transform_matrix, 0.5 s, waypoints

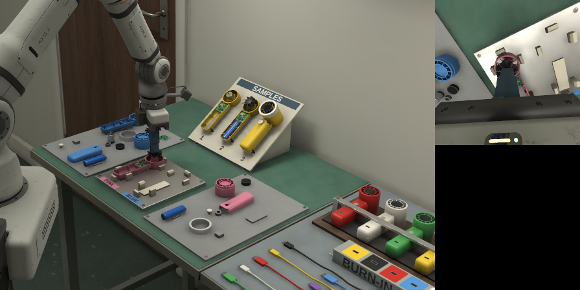R 482 -310 62, 0 0 -100, -93 -37 0, 0. Base. Camera -1230 -451 942, 89 -1 -45, 0 -100 2
matrix: 0.375 -0.927 0.000 0.482 -0.927 -0.375 -0.004 -0.310 0.003 0.002 -1.000 0.062; gripper: 0.000
base: 0.000 0.000 0.000

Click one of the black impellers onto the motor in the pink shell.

matrix: 0.375 -0.927 -0.002 0.482 -0.927 -0.375 -0.003 -0.310 0.002 0.003 -1.000 0.046
